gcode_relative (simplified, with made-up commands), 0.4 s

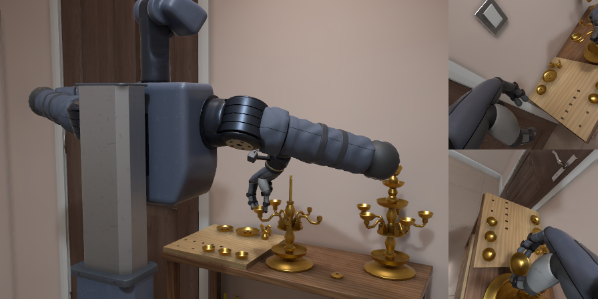R 422 -120 189, -1 -3 -100, 52 85 -3, 37, tips 16 20 125, 24 72 126, 6 71 125, -10 43 56, -22 42 51. L 460 220 343, 0 0 -100, -86 50 0, 47, tips 15 -16 124, 24 -78 126, 7 -77 125, -10 -40 66, -22 -39 59. Base. Camera -876 -654 529, 89 45 -12, 45 -89 0

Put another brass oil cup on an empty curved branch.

T1 G91 G1 X0.0 Y0.0 Z0.0 A0.0 B0.0 C0.0 S48.0
T1 M100 (thumb) -0.4 -8.9 0.3
T1 M100 (index) 0.5 9.4 0.2
T1 M100 (middle) 0.0 8.5 0.2
T1 M100 (ring) 0.2 0.2 1.1
